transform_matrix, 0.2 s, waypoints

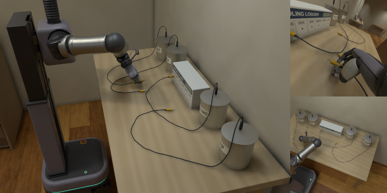R 458 -147 26, 47 0 -88, 0 -100 0, 2, tips 15 27 90, 15 48 92, 6 36 55, -9 34 50. Base. Camera 185 -1408 795, 19 81 -56, 97 -24 -2
matrix: 0.882 -0.004 0.472 0.458 -0.003 -1.000 -0.003 -0.147 0.472 0.002 -0.882 0.026; gripper: 0.002; thumb: 0.015 0.027 0.090; index: 0.015 0.048 0.092; middle: 0.006 0.036 0.055; ring: -0.009 0.034 0.050
base: 0.000 0.000 0.000

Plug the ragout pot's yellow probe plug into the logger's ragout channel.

matrix: 0.881 -0.004 0.472 0.471 -0.003 -1.000 -0.003 -0.170 0.472 0.002 -0.881 0.046; gripper: 0.000; thumb: 0.015 0.031 0.088; index: 0.016 0.044 0.090; middle: 0.005 0.036 0.056
